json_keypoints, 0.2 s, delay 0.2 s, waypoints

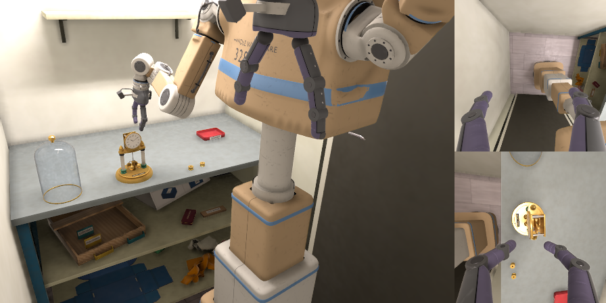R 179 -579 1031, 8 -15 -99, -7 -99 15, 47, tips 0 -32 146, 0 31 147. L 332 308 1368, 0 0 -100, 0 -100 0, 126, tips 0 75 146, 0 -74 147. Base. Camera 638 616 1507, -54 -72 -43, -81 58 4
{"right": {"points": [169.4, -561.4, 1148.8, 181.5, -546.5, 1025.8, 177.1, -612.3, 1035.5], "thumb": [0.0, -32.1, 145.8], "index": [0.0, 31.1, 146.8]}, "left": {"points": [332.1, 307.6, 1487.9, 331.9, 234.5, 1367.9, 331.8, 380.6, 1367.8], "thumb": [0.0, 74.5, 146.0], "index": [0.0, -74.0, 146.6]}, "base": [0.0, 0.0, 0.000]}

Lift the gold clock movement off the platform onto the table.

{"right": {"points": [168.6, -562.5, 1147.6, 181.9, -547.6, 1024.5, 176.9, -614.0, 1034.4], "thumb": [0.0, -33.1, 145.9], "index": [0.0, 31.2, 146.8]}, "left": {"points": [332.3, 306.2, 1488.1, 332.2, 233.1, 1368.1, 332.2, 379.2, 1368.1]}, "base": [-21.8, -35.5, 0.076]}
